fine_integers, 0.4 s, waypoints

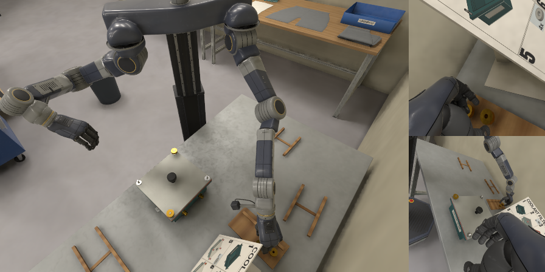R 266 -436 322, 0 -1 -100, 26 97 -1, 40, tips 15 19 124, 21 74 126, 4 74 125, -13 75 122, -28 76 109. L 687 118 53, 0 0 -100, -100 7 0, 25, tips 15 -19 124, 15 -74 125, 6 -44 74, -10 -40 66, -22 -39 60. Base. Camera 855 -88 916, -64 10 -76, 22 97 -5
26648,-43568,32166,-4148,-31138,94,3972,1503,1921,12438,2133,7423,12564,429,7362,12539,-1302,7466,12205,-2756,7614,10932,68731,11844,5309,21442,-22959,26,2477,1509,-1908,12396,1544,-7407,12519,588,-4363,7439,-978,-4009,6634,-2166,-3892,5986,0,0,0

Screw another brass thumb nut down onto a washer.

26658,-43583,32155,-4148,-31135,90,3977,1515,1899,12439,2128,7369,12560,432,7349,12533,-1299,7472,12201,-2797,7657,10926,68716,11785,2721,21539,-22868,-3,2482,1521,-1904,12393,1551,-7437,12486,580,-4365,7451,-986,-4088,6585,-2150,-3895,5991,1,-2,-1
